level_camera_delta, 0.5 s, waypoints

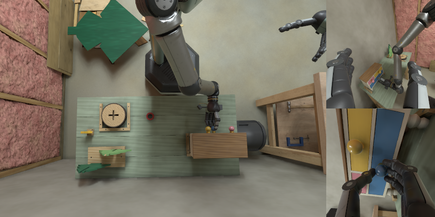R 296 1101 7, 1 -1 -100, -23 97 -1, 23, tips 0 -19 145, 23 13 145, 0 22 147, -23 15 145. L 483 632 303, -80 7 -60, -55 32 77, 126, tips 0 76 145, 23 -74 147, 0 -74 147, -23 -74 147. Base. Camera 1190, 0 99 10, 100 0 0

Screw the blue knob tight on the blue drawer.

R501501499501500441502t500499500i500501500m500501500r500501500 L500500500 B500500500
